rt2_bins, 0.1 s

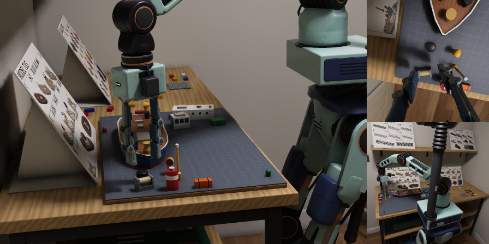R 564 382 909, -1 -1 -100, -88 -47 1, 47. Base. Camera 646 1595 1321, -13 -95 -28, -99 15 -4

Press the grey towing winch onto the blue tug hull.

0 128 132 123 128 127 120 167 128 128 128
